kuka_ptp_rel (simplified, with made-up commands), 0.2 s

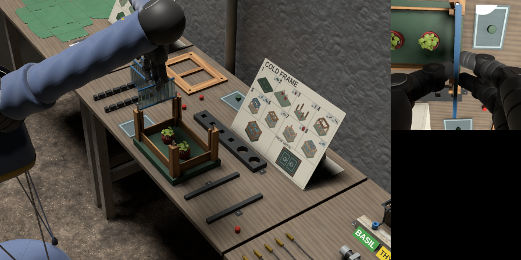R joints 130 35 -119 122 -70 25 84, 634 -157 1022, -1 0 -100, 3 100 0, 1, tips 0 -12 176, 15 11 178, -15 12 178. Torso joints 595. Base. Camera -245 -1785 2237, 43 67 -61, 84 -54 -1

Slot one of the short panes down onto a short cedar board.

PTP_REL {A1 -1.27, A2 -0.14, A3 -1.06, A4 0.53, A5 1.30, A6 -1.96, A7 0.54}
GRIP(0.0)
